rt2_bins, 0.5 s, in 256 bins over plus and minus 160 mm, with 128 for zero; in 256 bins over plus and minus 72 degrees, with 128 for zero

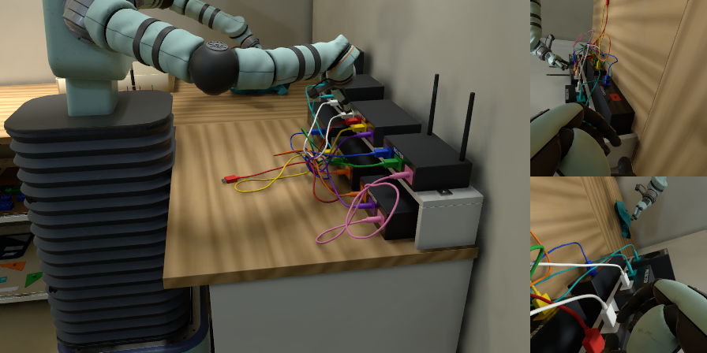R 607 -192 159, 41 10 -91, 0 99 11, 8, tips 15 25 90, 15 54 92, 5 36 62. L 508 347 118, 61 5 -79, -9 100 0, 8, tips 14 -25 90, 15 -54 92, 6 -37 62. Base. Camera 258 -1318 531, 12 90 -43, 99 -14 -2

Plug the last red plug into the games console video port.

0 127 129 104 128 128 128 230 128 128 128 128 128 128 128 128 128 128 128 128 128 128 128 231 128 128 128 128 128 128 128 128 128 128 128 128
